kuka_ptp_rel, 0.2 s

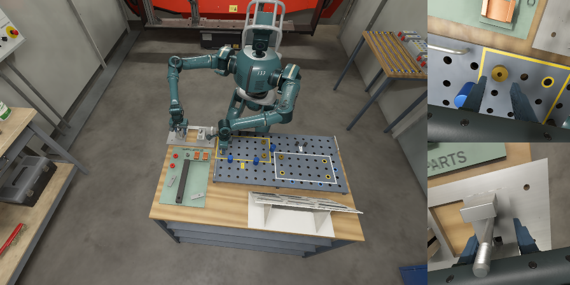R joints 103 46 -122 86 -79 69 13, 516 -294 854, 1 0 -100, 38 -93 0, 45. L joints 97 11 -104 70 -79 81 -10, 532 29 903, 0 0 -100, -93 -38 0, 40. Torso joints 348. Base. Camera 1129 314 1915, -49 -29 -82, -48 88 -3

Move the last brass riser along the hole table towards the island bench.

R: GRIP(34.9)
L: PTP_REL {A1 2.84, A2 6.63, A3 0.69, A4 7.69, A5 0.59, A6 1.52, A7 0.93}
